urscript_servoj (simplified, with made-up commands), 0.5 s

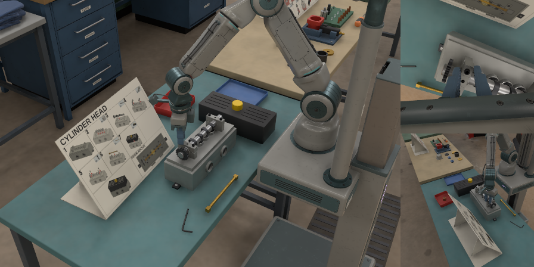R joints -7 29 37 112 -24 46 -149, 435 286 157, 0 0 -100, 45 -89 0, 22. Torso joints 552. Camera -289 1296 1144, 43 -66 -61, -84 -54 0
servoj([-0.1306, 0.5068, 0.6511, 1.9622, -0.4226, 0.7990, -2.5925])
rq_move(205)
set_torso([0.552])

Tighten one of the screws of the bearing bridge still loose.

servoj([-0.3427, 0.4501, 0.3765, 1.9664, -0.2306, 0.7530, -1.5945])
rq_move(255)
